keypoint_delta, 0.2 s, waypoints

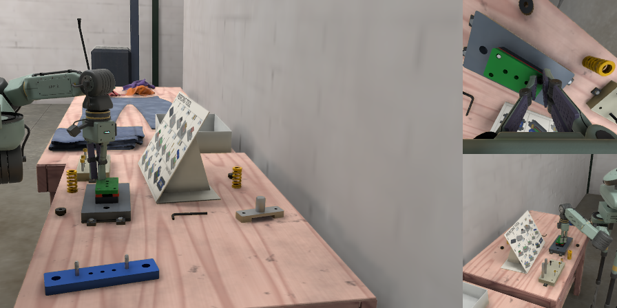R -343 414 1344, 0 100 0, -69 0 73, 10. Base. Camera 497, 1 25 97, 100 -4 0

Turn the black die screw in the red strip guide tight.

R500500500481500496520500504 B500501500
